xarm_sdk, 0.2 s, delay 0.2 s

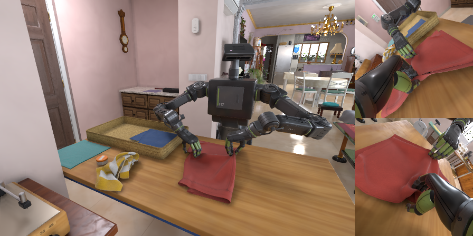R 440 -111 827, -1 4 -100, 0 100 4, 51, tips 15 14 124, 21 79 125, 4 79 125, -13 80 122, -28 82 109. L 440 97 883, 0 -15 -99, -1 99 -15, 0, tips 17 -31 123, 21 -46 124, 5 -46 125, -12 -47 122, -28 -49 110. Base. Camera 1220 215 1295, -84 -44 -31, -46 89 -1
right.set_servo_cartesian([440.2, -111.0, 827.4, 177.5, -0.4, -179.9])
right.set_gripper_position(447)
right.move_thumb(15.0, 13.6, 123.7)
right.move_index(21.2, 79.1, 125.0)
right.move_middle(3.6, 79.2, 125.0)
right.move_ring(-12.6, 80.0, 121.7)
right.move_little(-27.8, 81.8, 109.4)
left.set_servo_cartesian([439.5, 97.2, 882.8, -171.3, -0.4, -179.3])
left.set_gripper_position(0)
left.move_thumb(16.5, -31.3, 123.4)
left.move_index(21.5, -46.1, 124.1)
left.move_middle(4.6, -45.6, 124.6)
left.move_ring(-12.3, -47.4, 121.8)
left.move_little(-27.6, -48.8, 109.6)
base.move(0.0, 0.0, 0.0)

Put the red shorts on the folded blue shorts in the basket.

right.set_servo_cartesian([440.1, -111.5, 819.6, 177.5, -0.4, -179.9])
right.set_gripper_position(449)
right.move_thumb(15.2, 13.7, 123.8)
right.move_index(20.6, 79.7, 124.8)
right.move_ring(-12.5, 79.7, 121.2)
right.move_little(-27.8, 81.9, 109.4)
left.set_servo_cartesian([439.6, 97.2, 883.0, -171.3, -0.3, -179.2])
left.move_thumb(18.5, -58.3, 112.2)
left.move_index(19.2, -31.4, 116.6)
left.move_middle(5.0, -38.2, 120.4)
left.move_ring(-12.2, -47.5, 121.7)
left.move_little(-27.8, -49.2, 109.5)
